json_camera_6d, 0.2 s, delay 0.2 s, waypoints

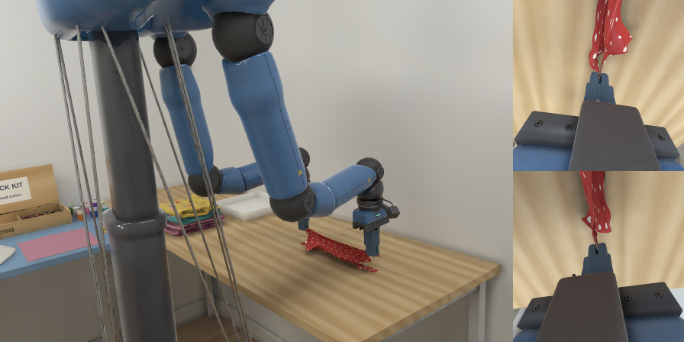R 317 218 1302, 10 97 22, 79 -21 58, 2. L 153 179 1551, 10 97 22, -82 21 -53, 2. Base. Camera 1368, -7 -98 -20
{"right": {"position": [0.317, 0.218, 1.302], "rotation": [-0.611, -0.114, 0.784, 0.786, -0.212, 0.581], "gripper": 0.002}, "left": {"position": [0.153, 0.179, 1.551], "rotation": [0.560, 0.131, -0.818, -0.823, 0.205, -0.530], "gripper": 0.002}, "base": [0.000, 0.000, 0.000]}

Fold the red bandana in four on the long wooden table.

{"right": {"position": [0.313, 0.200, 1.298], "rotation": [-0.604, -0.116, 0.789, 0.785, -0.256, 0.564], "gripper": 0.001}, "left": {"position": [0.147, 0.161, 1.543], "rotation": [0.553, 0.132, -0.823, -0.830, 0.168, -0.531], "gripper": 0.000}, "base": [0.000, 0.000, 0.000]}
